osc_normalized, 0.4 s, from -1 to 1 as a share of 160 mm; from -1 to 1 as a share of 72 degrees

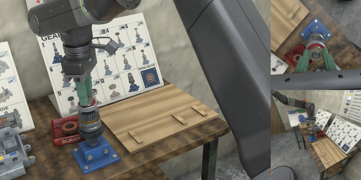R 677 86 202, 0 0 -100, -75 66 0, 29. Camera 4 316 614, 76 -42 -50, -52 -85 -6

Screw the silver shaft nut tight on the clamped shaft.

[-0.001, 0.001, -0.002, -0.007, -0.005, -0.640, 1.00]
